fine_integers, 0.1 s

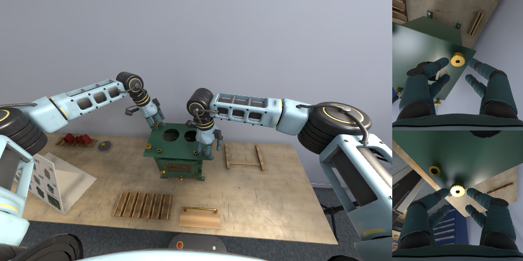R 430 -36 305, -13 -22 -97, 86 -52 0, 31, tips 19 -23 131, 19 24 131, -19 23 131, -19 -24 131. L 570 204 304, 9 -24 -97, 94 34 1, 31, tips 18 24 131, 19 -24 131, -19 -23 131, -19 24 131. Base. Camera 132 6 782, 64 4 -77, 6 -100 0
42957,-3568,30479,26066,14721,-3380,3122,1856,-2331,13070,1857,2411,13103,-1857,2338,13087,-1857,-2355,13073,56982,20446,30430,16831,23826,-2118,3111,1831,2377,13065,1857,-2355,13066,-1857,-2310,13102,-1857,2362,13116,0,0,0

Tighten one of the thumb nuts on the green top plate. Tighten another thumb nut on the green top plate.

43934,-3850,30433,20258,21320,-2646,3070,1856,-2311,13065,1857,2372,13075,-1857,2297,13097,-1857,-2366,13069,57768,21036,30448,8895,27473,-1227,3126,1827,2357,13061,1857,-2411,13067,-1857,-2297,13099,-1857,2355,13120,1,2,4
